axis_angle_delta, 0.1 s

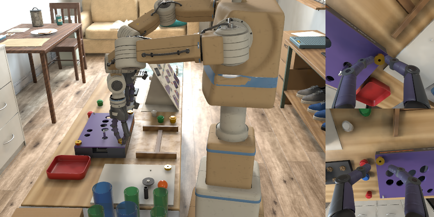R 464 -144 118, 0 0 -100, -4 100 0, 38, tips 0 -28 146, 0 27 147. L 422 123 80, -1 0 -100, -75 66 1, 20, tips 0 18 146, 0 -19 146. Base. Camera 20 1211 749, 19 -88 -43, -98 -20 -2

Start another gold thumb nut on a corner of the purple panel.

right position: 0.0 0.0 0.0; gripper: 3.8; thumb: 0.0 0.0 0.0; index: 0.0 0.0 0.0
left position: 0.0 0.0 -0.2; rotation: -0.28 -0.95 -0.12 0.1; gripper: 0.5; thumb: 0.0 -1.2 -0.4; index: 0.0 1.8 -0.7
base: 0.0 0.0 0.0
